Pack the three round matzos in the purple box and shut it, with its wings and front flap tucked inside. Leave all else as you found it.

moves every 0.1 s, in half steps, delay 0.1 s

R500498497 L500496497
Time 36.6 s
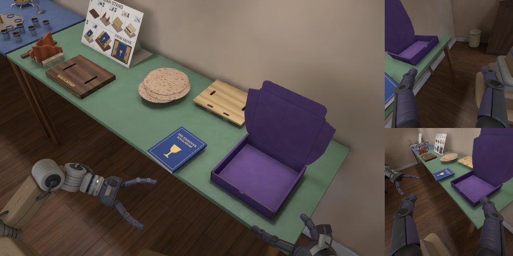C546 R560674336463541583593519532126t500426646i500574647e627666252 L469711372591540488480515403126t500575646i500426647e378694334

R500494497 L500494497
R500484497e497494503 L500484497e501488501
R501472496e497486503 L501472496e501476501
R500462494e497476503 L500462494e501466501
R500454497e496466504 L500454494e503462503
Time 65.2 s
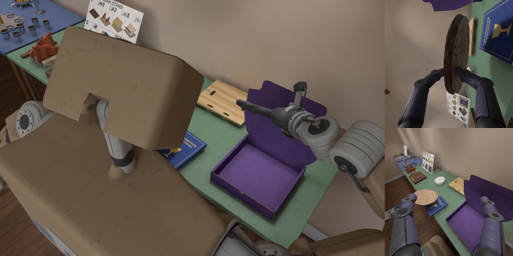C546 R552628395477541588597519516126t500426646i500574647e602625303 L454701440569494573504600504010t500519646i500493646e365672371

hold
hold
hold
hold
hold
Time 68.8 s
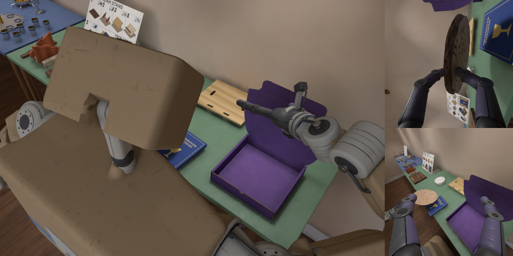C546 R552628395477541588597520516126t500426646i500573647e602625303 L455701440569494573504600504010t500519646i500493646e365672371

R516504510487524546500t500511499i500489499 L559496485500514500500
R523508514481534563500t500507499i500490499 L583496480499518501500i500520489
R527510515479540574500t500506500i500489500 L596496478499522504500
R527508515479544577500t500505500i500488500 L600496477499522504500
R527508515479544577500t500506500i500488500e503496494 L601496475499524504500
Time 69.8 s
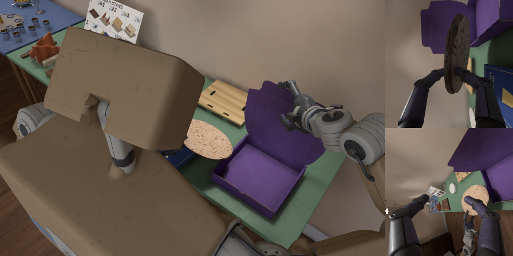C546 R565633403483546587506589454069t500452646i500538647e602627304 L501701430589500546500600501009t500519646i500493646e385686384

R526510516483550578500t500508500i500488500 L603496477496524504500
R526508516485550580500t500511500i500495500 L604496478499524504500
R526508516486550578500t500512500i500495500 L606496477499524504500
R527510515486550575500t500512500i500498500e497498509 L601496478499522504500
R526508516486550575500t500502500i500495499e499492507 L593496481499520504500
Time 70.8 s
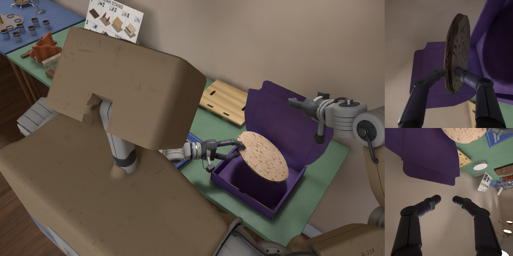C546 R581639413492552585401487498021t500477645i500515644e600630310 L549701420599507512493600499009t500519646i500493646e423690400

R524508518492554575500e496498510
R526506516493554577500 L499496499i500519489
R526510516493554574500 Li500520489
R527508518494556575500 Li500519489
R526508516494558575500 Li500520489
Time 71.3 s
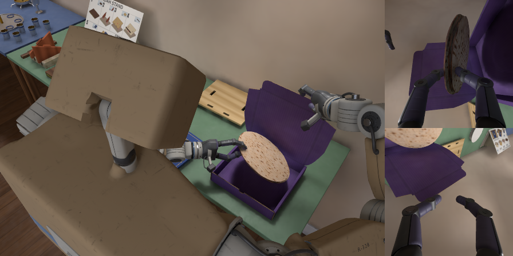C546 R589643418496555584443430543029t500477646i500522646e598631315 L549701420599508512492600499009t500519646i500493646e424690400

R526508516494556575500 Li500519489
R524508515496554571500 Li500520489
R522506515497550564500 Li500519489
R516504512498540551500
R509502505499526533500
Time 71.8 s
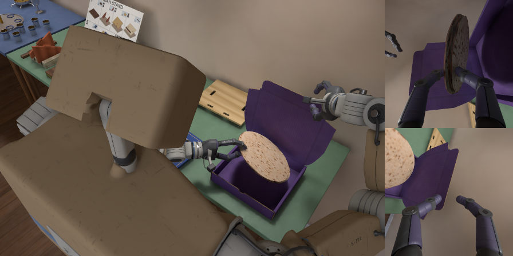C546 R597646423500558582524420556029t500477646i500523646e595632321 L549701420599508512492600499009t500519646i500493646e424690400

R501500501499514516500
R499498499
hold
hold
hold
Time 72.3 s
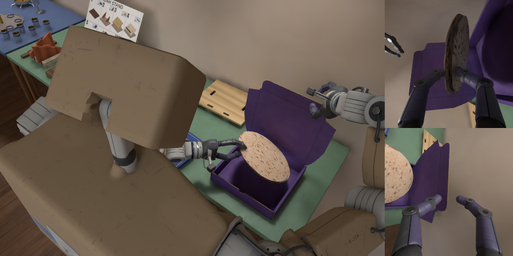C546 R599647424501558581542426553029t500477646i500523646e594633322 L549701420599508512492600499009t500519646i500493646e424690400

hold
R496494496 L497496500
R496492496
hold
R496496499
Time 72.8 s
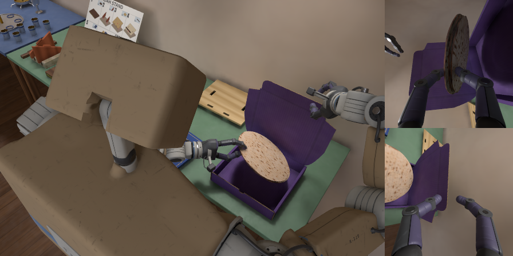C546 R598646424501558581542426552029t500477646i500523646e594632322 L549701420599508512492600499009t500519646i500493646e424690400

hold
hold
hold
hold
hold
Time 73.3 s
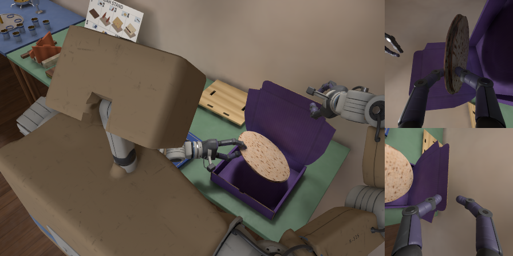C546 R598646424501558581542426553029t500477646i500523646e594632322 L549701420599508512492600499009t500519646i500493646e424690400

hold
hold
hold
hold
L500510500500500500500
L504526501500500503500
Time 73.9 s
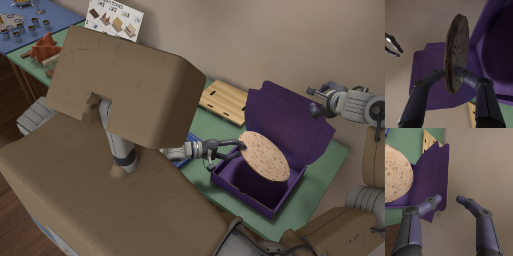C546 R598646424501558581542426553029t500477646i500523646e594632322 L549701420599508512492600499009t500519646i500493646e424690400

L509542503500500506500
L510554504499500510500
L504554501499500513500
L499546499497500514500
L493538499498500523500
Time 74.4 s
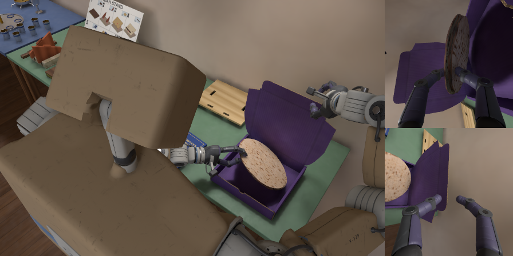C546 R598646424501558581542426553029t500477646i500523646e594632322 L551713421598515512485599498009t500519646i500493646e428689399

L490530499496500530500
L489524497495500534500t500488496i500517491
L490522499495500537500t500491497i500512494
L493520499496500535500t500496499i500504499
L496518499495500534500t500500499i500498501e532480528
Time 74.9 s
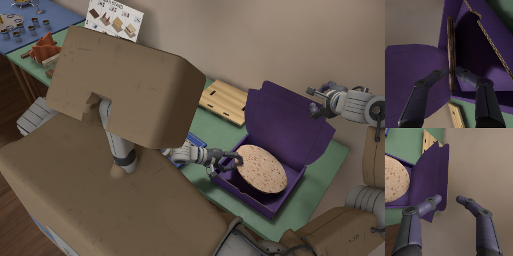C546 R598646424501558581542426553029t500477646i500523646e594632322 L549723421591541511459591495008t500520646i500496644e430688403

L499518499495500534500t500502499i500496501
L500518500496500533500t500499499i500498500
L500518500496500533500t500500499i500498500
L501516499496502533500t500505500i500491501
L501516499498502528500t500512500i500478501
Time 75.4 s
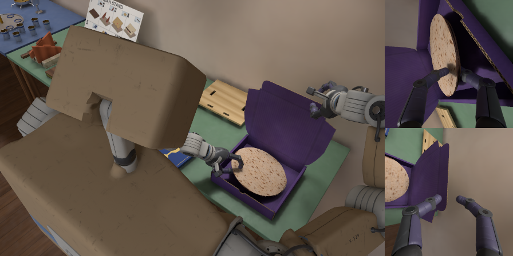C546 R598646424501558581542426553029t500477646i500523646e594632322 L549729421574567509434575492014t500523646i500492645e439683407

L501516499498500523500t500507500i500480501
L503518500496498518500t500513499i500481500
L501516501497500517500t500511499i500490501
L496510499499500518500t500513499i500493501
L491504497498500523500t500510499i500494501
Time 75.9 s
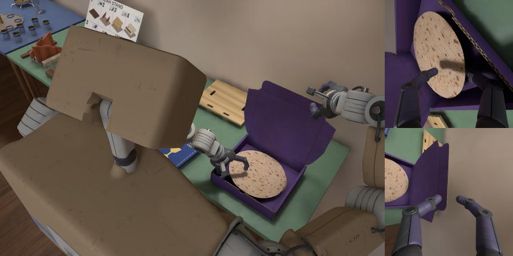C546 R598646424501558581542426553029t500477646i500523646e594632322 L550735421559581507420559490055t500540646i500469646e450678408

L489502497496500524500i500496500
L487502499496500524500t500510500i500495500
L487502499498500523500i500497500
L489498497499500518500
L491484497499500510500t500505501
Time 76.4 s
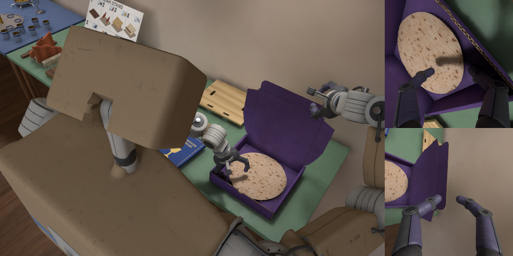C546 R599646424501558581542426552029t500477646i500523646e594632322 L547736421541591505410541489069t500547645i500462647e461670407

L496466499t500496501i500506500
L497440497500500492500t500485501i500512500
L497422497501500484500
L494426500503500486500t500489500i500505500
L494442500501500487500t500488500i500504500
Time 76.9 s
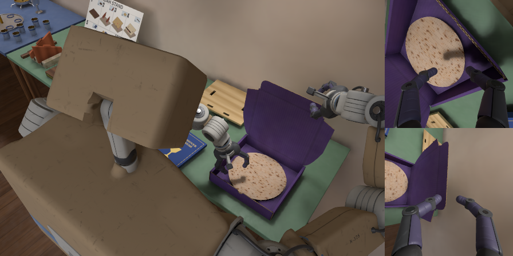C546 R598646424501558581542426553029t500477646i500523646e594632322 L547726420542591505410542489053t500540646i500470647e461670408

L497468500t500498500
L497486500t500496499i500509498
Lt500495500i500501500
Lt500494499i500506498
R496498499 Lt500495500i500497500
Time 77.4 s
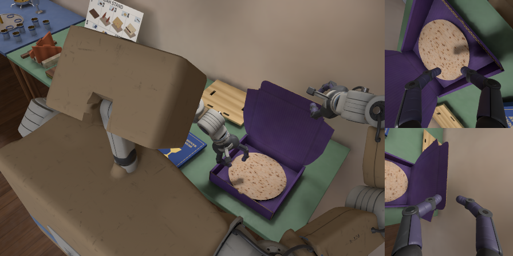C546 R599646424501558581542426553029t500477646i500523646e594632322 L547718420547588506412547489037t500531646i500477646e460671408

R494504506 Lt500498500
R495512514497502503500 Li500496501
R495524528496502504500
R494532538496502504500
R494538538493500504500
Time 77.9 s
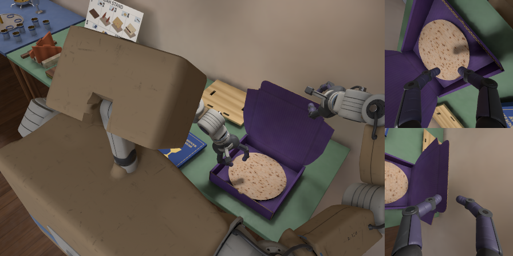C546 R598649427501560580544428554029t500477646i500523646e592632325 L547718420547588506412547489035t500526646i500475646e460671408

R494536533493500504500t500505500i500496500
R495530523496502504500
R495526514
R494516506t500505500i500496500
R493508502501500499500i500496500
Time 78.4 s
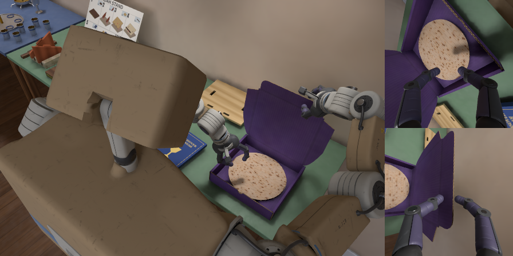C546 R598659436499563577547432556021t500481646i500519646e588632331 L547718420547588506412547489035t500526646i500474646e460671408

R494502497503500497500t500504500
R494500494504500496500t500505500i500496500
Ri500496500
R494496497503500497500t500505500i500496500
Rt500505500i500496500
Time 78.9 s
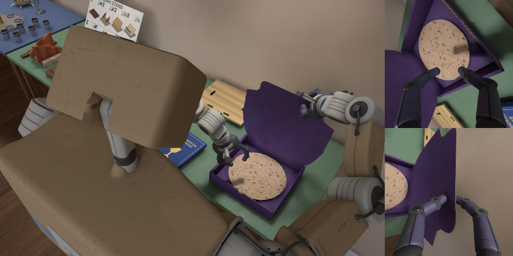C546 R597661436500562579545430555010t500488646i500515646e588635330 L547718420547588505412547489035t500526646i500474646e460671408

Rt500502500i500501500
R497498497t500504498i500491497
Rt500510495i500482492
Rt500514492i500475487
R494498494504500496500i500478489 L496494501499498499500t500496499i500506499
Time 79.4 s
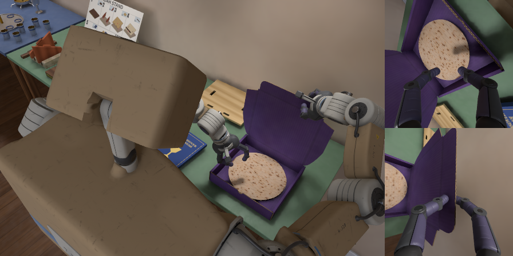C546 R597661436501561579545429555004t500491646i500512646e588636330 L547718420547588505412547489035t500526646i500474646e460671408

R491498492510500493500t500515493i500478489 L493488504496492496500t500497500i500503500
R488500486517500486500 L489482509493486493500t500496499i500507498
R484504482525500480500 L488478513490482490500t500501500i500499500
R481506482528500477500t500514493 L488474516487480490500t500500501i500499501
R481508482531500474500 L485470519486478489500
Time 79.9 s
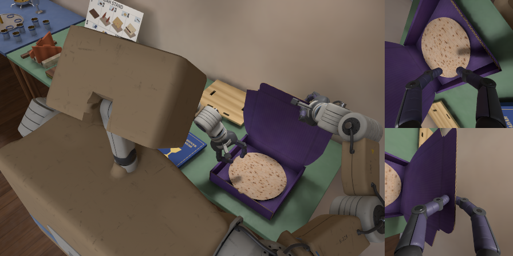C546 R596662433506552585538420546002t500493645i500511646e590645322 L545715423550586505416550479027t500523645i500479645e458672408

R484510485533498474500 L486470520486478489500
R486512486533498474500 L486472520486478489500
R488514489531500474500t500512494e486552454 L489472520486478489500
R490518490531500474500e482548464 L488472521484478488500
R491522492532500473500e474548472 L489472523484480488500e492500509
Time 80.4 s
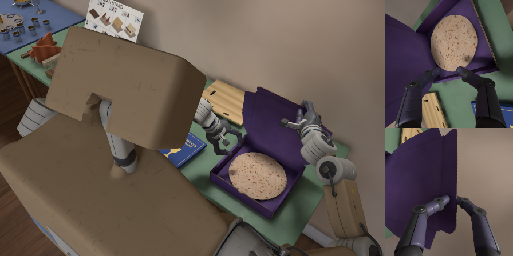C546 R592663430514524596518404522003t500494644i500513647e589661308 L543708428558582505428554456030t500523646i500477647e455674408

R491528492532502473500 L489472523484480488500
R494534494531502474500t500509496i500474486 L491470524483480489500
R497542497531502474500 L492472523483480489500
R501550501528502474500t500504499 L495472526483480489500
R504556501525502477500 L495472528483480489500
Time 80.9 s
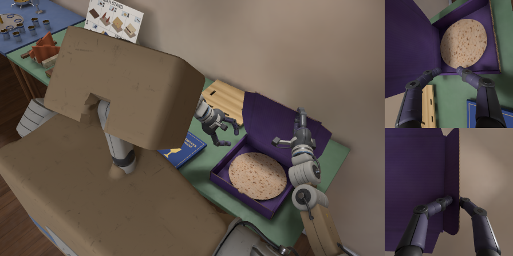C546 R591668428516492598496400493000t500500642i500515647e581673303 L541701434565575505444552435030t500523646i500477647e454674409

R506552506518502481500t500499501i500472486 L496472530483480489500e493492519
R506540506512502487500t500501500 L496472530483482489500e488488524
Rt500503498i500472485 L496472530481482488500e485486527
R500510497496500501500t500503498i500478490 L499470530481482488500e485486527
R499498496487500507500t500502499i500493497 L499472530480482489500e486484529
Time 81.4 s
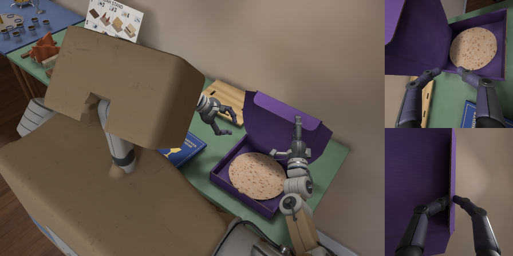C546 R592676430514474595482404477000t500497644i500514647e573678309 L540694443572569505463544419030t500523646i500477647e452672414

R497488494483500512500t500500499i500501500 L499470533480482489500e488482527
R496476493480500515500t500498500i500504500 L501470534480484489500
R496468493478500517500t500495500i500504500 L501472534481484488500
R497464497478500517500t500482502i500510499 L501472534480484486500
R499462496478500517500t500483502i500510498 L502470535479484488500
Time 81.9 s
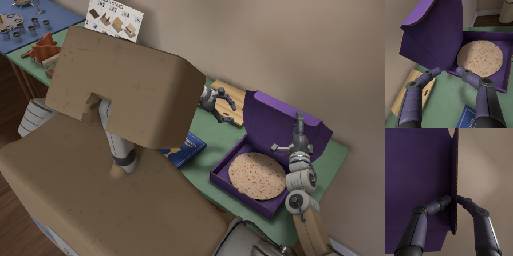C546 R591672429516490598493401491007t500495643i500520648e579675303 L541687452578562504480531407030t500523646i500477647e450668419

R498460484480500515500t500486502i500507499 L502470535480484489500
R495460468485498513500i500499500 L502470538480484489500
R492460445487498510500e536468460 L502472538479486488500
R490462432490500510500i500496500e534468450 L504472537479486491500
R496470432490500519500t500499500 L505474532481488490500
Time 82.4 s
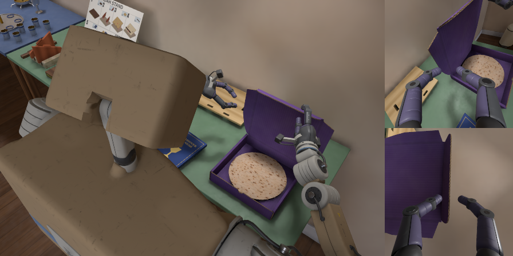C546 R591663423516508598506400507031t500478646i500525647e588667297 L543680462584555504496512401030t500523646i500477647e451663423

R503484442492498528500 L503480525486490492500
R512500456492498543500i500499500 L499486516491492495500
R521512467491498553500 L499490507494496497500
R526518475490500557500
R532518478488502558500
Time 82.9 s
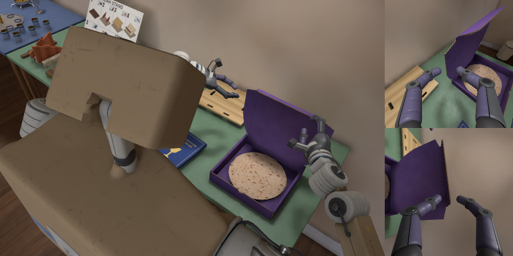C546 R593661409511520597536408515030t500477646i500523646e594660285 L544676469586550504504500400030t500523646i500477647e451658426

R534518482487504557500
R535520487486504558500
R538520492484506557500
R542518496483508555500
R547518501481510554500
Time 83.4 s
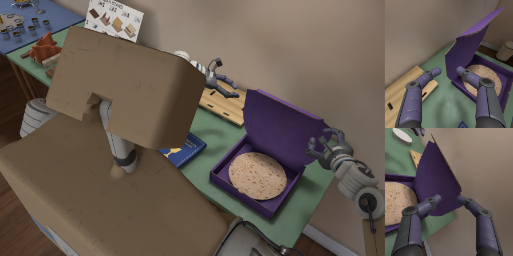C546 R603668405500535594578442522030t500477646i500523646e597655284 L544676469586550504505500400030t500523646i500477647e451658426

R550518503481512554500
R550518506480514550500
R544516509482512544500
R533510506485510533500
R520506502489508523500
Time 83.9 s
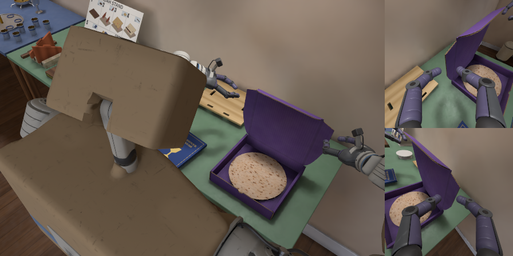C546 R616674406489547588598489518030t500477646i500523646e598649296 L544676469586550504505500400030t500523646i500477647e451658426

R508500500
hold
hold
hold
hold
hold
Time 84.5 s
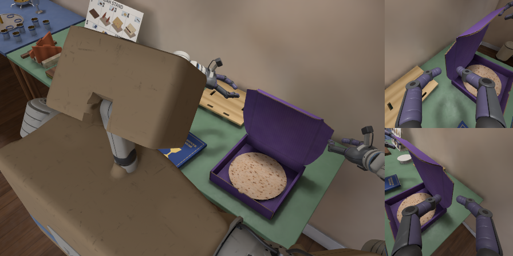C546 R619675406487550586599500515030t500477646i500523646e599646300 L544676469586550504504500400030t500523646i500477647e451658426

L494496497
hold
L494498497
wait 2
R497504509 L507502498
R495510520501498501500 L517508500500502497500
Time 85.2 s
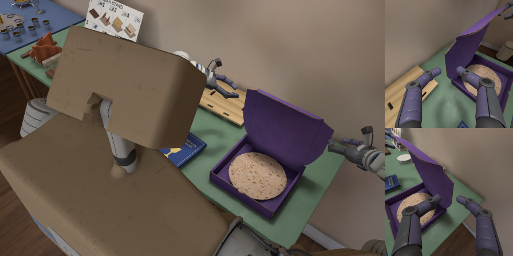C546 R619675406487550586599500515030t500477646i500523646e599646300 L544676469586550504505500400030t500523646i500477647e451658426

R491518536504496501500 L533518501501504496500
R491524547506496500500t500504500i500495500 L542526502500504494500t500494500i500506500
R490524545 L542524502500502494500
R488522538503500500500t500504500 L537522499501500496500t500494500i500506500
R489512523504502501500t500504500i500495500 L523512494501498496500t500494500i500506500
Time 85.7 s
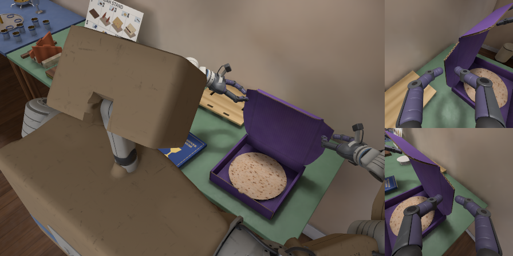C546 R618682417484547587598500518022t500480646i500519646e596645311 L555682470588547501501499400020t500518646i500481647e456652427

R489506509503504500500t500504500i500495500 L508506491500496497500t500494500i500506500
R489500500501506499500t500504500 L500500492501494499500t500494500i500506500
R490498496501506499500t500504500i500495500 L496498490501494499500t500494500i500506500
R493496496500504500500t500504500i500495500 L494496492500494500500t500494500i500506500
R493496496t500504500i500500499 L494496494t500497498i500506497
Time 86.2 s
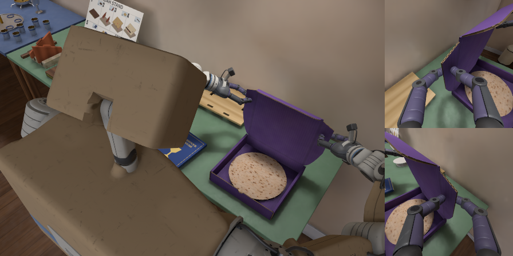C546 R617683419487546588599500514012t500486646i500514647e594649312 L557684469589545505505500400005t500510647i500488648e457655424

R494496497500502500500t500504500i500501499 Lt500492495i500515492
Rt500504500 Lt500486492i500523487
Rt500504500i500501500 L494496497t500484492i500523488
Rt500504500
hold
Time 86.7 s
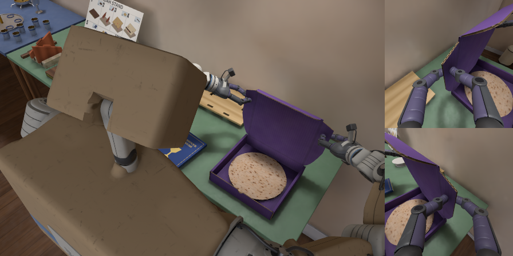C546 R617683419488546588599500513007t500491646i500515646e594650311 L557684468589546505506500400001t500509645i500491646e457657423

Rt500505498i500491497
Rt500510494i500481492 L494494497
Rt500514492i500475488
Ri500478489
L494496497
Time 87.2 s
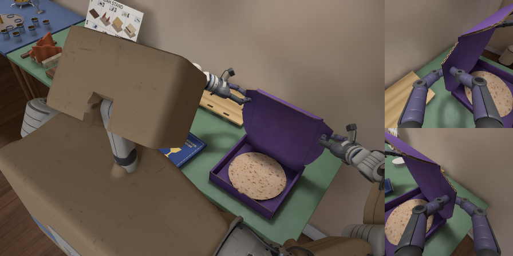C546 R616683419488546588599500513001t500494645i500512646e594650311 L557684468589546505506500400001t500508645i500491646e457657424

Rt500513493i500479490
hold
R493498496500502500500 L494496494500496500500
R489498492500506500500 L491498489501492499500
R481500485503514500500 L485500480501486499500
R474502478503522500500e495544451 L481502471500480497500
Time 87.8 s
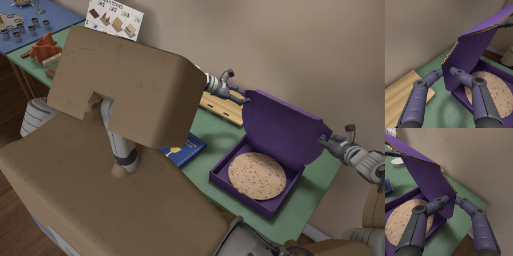C546 R616684419491546588599500511001t500495644i500512646e594651309 L556684468589545509510500400000t500508645i500491646e456660422

R467504474503526500500 L480504464500474497500
R463506475503528500500 L482506461500472497500
R460508478503530500500 L485508458500470497500
R457508481503530500500 L488508458500470497500
R456510482503528500500t500510495i500477488 L491510455501472496500t500489495i500524487
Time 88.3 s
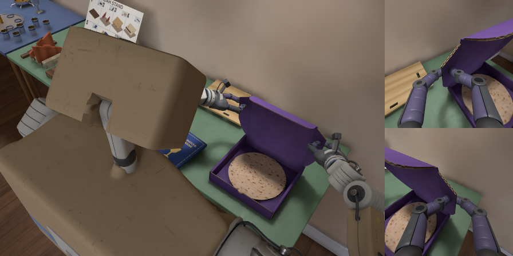C546 R608685412513543589599499485000t500497643i500513646e591663296 L551686459585544531534500406000t500506644i500489647e452679405

R453512485503526500500 L492510453501474496500
R453512488503522500500t500507497 L493512452501478496500t500493497
R453512491506516500500 L498514453501482496500
R450516491506510500500t500503499 L498516453503488497500
R450520491507506498500 L498520453504492496500t500496498e483512481
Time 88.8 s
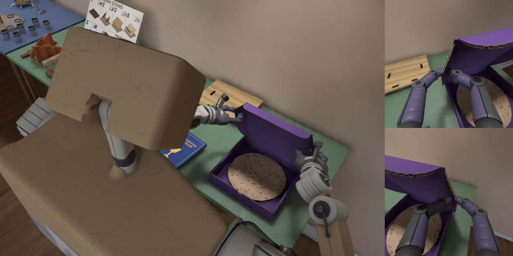C546 R600688407532540586594500465000t500500642i500514646e584673290 L548689449578540548553500415000t500502643i500488647e446688392

R453526485508504497500i500475488 L492526453504496493500i500526487
R456532477508500497500t500505498 L485534455505500491500
R458540471510498496500t500506497e472522465 L478542457508504491500t500494497i500525487
R463548470511496494500t500507496 L475548457508504491500
R464552471515498493500t500508496 L475554459508502489500t500492496
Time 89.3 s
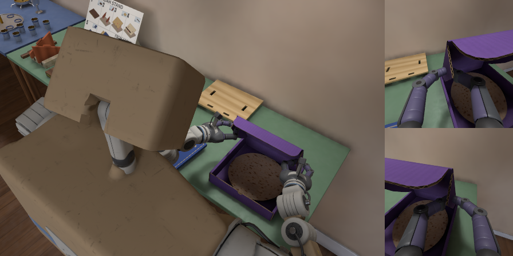C546 R590696401535533588593500463000t500497644i500512645e576680283 L543696439579532552555500416000t500505644i500490646e437692385

R464558471518498493500 L477560464510502484500
R467558474520498491500 L478562468511502483500
R471558478521498490500 L481562471512502481500
R474556481522498491500 L485560475514502480500
R478552485522498491500 L487554479514502480500
